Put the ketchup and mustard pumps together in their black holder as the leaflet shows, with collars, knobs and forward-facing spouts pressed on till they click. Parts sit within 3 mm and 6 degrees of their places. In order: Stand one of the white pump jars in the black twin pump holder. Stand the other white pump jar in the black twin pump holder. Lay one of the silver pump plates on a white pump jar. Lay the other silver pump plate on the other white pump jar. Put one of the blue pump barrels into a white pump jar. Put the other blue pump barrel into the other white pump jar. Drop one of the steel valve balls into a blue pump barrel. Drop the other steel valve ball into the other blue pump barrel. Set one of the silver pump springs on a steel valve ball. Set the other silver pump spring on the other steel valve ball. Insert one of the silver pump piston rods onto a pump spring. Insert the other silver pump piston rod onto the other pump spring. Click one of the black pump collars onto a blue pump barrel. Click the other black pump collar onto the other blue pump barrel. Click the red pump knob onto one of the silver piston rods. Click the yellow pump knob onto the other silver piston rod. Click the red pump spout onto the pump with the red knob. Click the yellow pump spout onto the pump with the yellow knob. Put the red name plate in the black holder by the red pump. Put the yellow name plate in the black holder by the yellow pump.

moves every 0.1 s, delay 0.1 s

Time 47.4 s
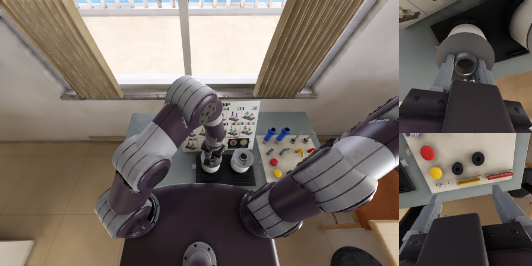C558 R631669317500600500600500500094e591562290 L515689328500600500586500450041e495568307 E500558

hold
hold
hold
L499499499500500500513
hold
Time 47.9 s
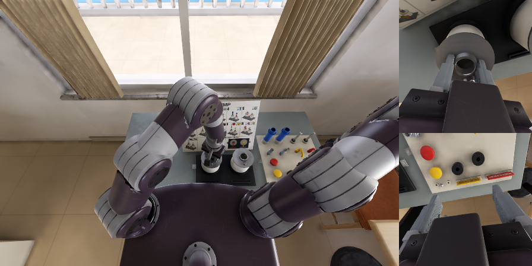C558 R631669317500600500600500500094e591562290 L516690328500600500586500450041e496569308 E500558

hold
hold
L498497499
L498487499
L495477499500499500500
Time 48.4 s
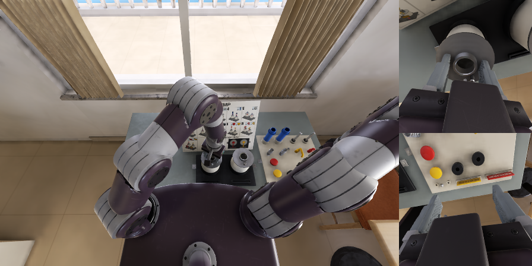C558 R631669317500600500600500500094e592562290 L515690328500600500586500450054e496569307 E500558

L485476498500498500500
L473482496500497500500
L458489495500495500500
L447493494500494500500
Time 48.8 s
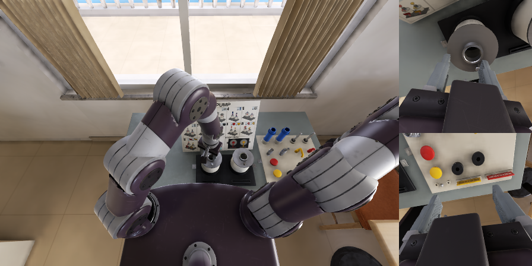C558 R631669317500600500600500500094e591562290 L510682328500600500588500452054e490561305 E500558

L442494494500493500500
L441494493500493500500
L441494493500493501500
L441494493500493501500
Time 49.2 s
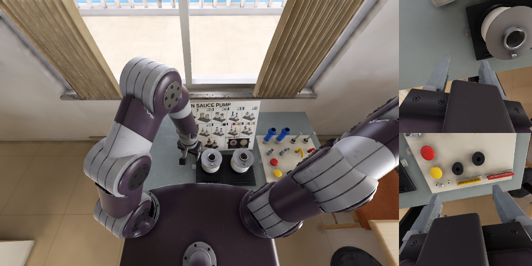C558 R631669317500600500600500500094e592562290 L487679325501600500592499460054e476556306 E500558

L441495493500493501500
L440495493499493501500
L440495493499493501500
L440494493500493501500
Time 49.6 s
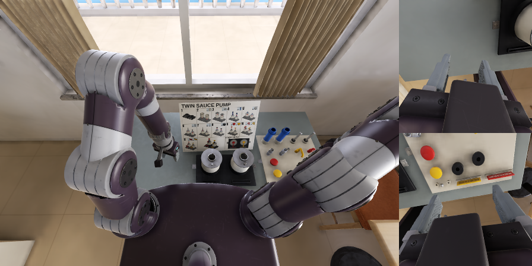C558 R632669317500600500600500500094e592562290 L467677323501600501595499468054e460552306 E500558

L441494493500493501500
L440495493500492501500
L440495494500492502500
L440495493500493502500
